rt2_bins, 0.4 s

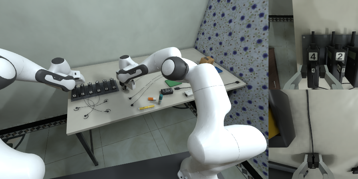R 740 -95 17, 0 0 -100, -84 -55 0, 4. L 744 316 80, 25 3 -97, 14 -99 1, 26. Camera -82 -15 760, 72 -13 -69, -18 -98 0

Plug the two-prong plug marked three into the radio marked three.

0 82 128 146 128 127 82 254 128 128 128 128 128 128 172
